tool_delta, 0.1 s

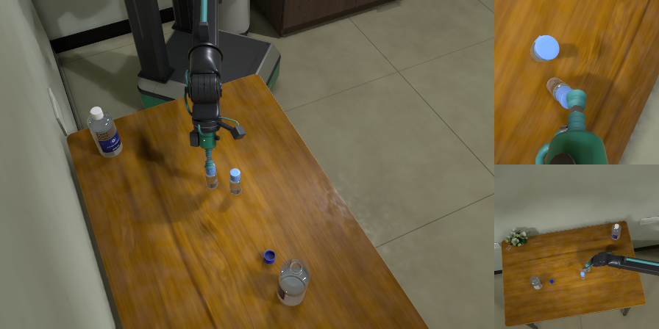R -93 932 645, 2 86 -52, -35 -48 -81, 40. Camera 1023, 0 82 57, 100 0 0

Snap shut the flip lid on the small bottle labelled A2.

R499500503
